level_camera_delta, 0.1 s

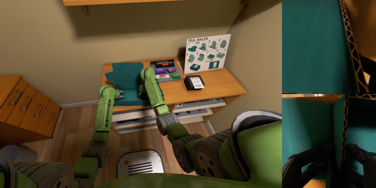R 30 705 471, -5 100 5, -99 -4 -14, 0, tips 19 5 133, 18 18 140, -18 6 133, -18 -8 134. L -194 696 473, -1 85 53, -100 0 -2, 20, tips 19 16 128, 18 -20 129, -18 -15 129, -18 16 128. Base. Camera 1477, 0 82 57, 100 0 0

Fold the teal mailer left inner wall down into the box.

R501514498499500499500t499508495i500482495m500491497r500510496 L499501501500500500481t500489495i500520488m500520487r500480487 B500500500
